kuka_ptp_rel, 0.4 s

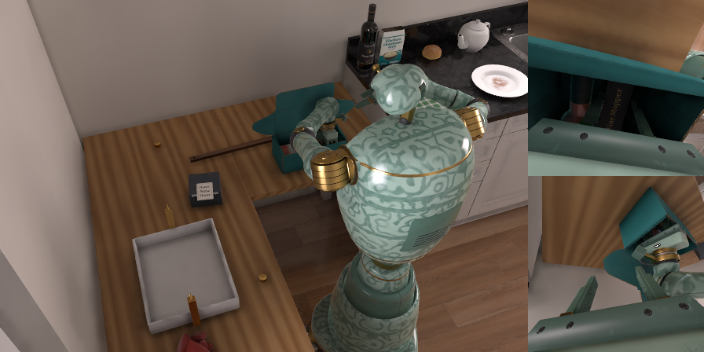R joints 51 51 -44 117 81 -75 32, 534 -178 219, 54 46 -70, -65 76 0, 68. L joints 71 -5 -81 46 104 -105 -11, 501 -17 27, -16 2 -99, -98 9 16, 40. Torso joints 344. Base. Camera -820 810 1467, 65 -26 -72, -40 -92 -2

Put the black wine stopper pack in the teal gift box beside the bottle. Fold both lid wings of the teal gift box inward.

L: PTP_REL {A1 -0.03, A2 -0.08, A3 0.09, A4 -0.24, A5 0.07, A6 -0.02, A7 -0.21}
L: GRIP(54.5)
